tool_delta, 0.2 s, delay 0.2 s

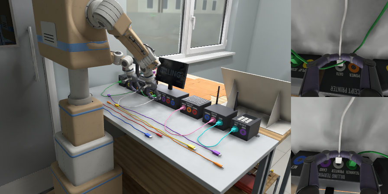R 71 540 1354, 23 96 14, -67 5 74, 1, tips 0 -10 130, 0 8 130. L -47 541 1493, 29 95 12, -66 11 74, 1, tips 0 10 130, 0 -8 131. Base. Camera 1373, 1 36 93, 100 -2 0

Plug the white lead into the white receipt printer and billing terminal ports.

R491500502500500500499t500505497i500492495 L490499502500500500499t500497498i500506497
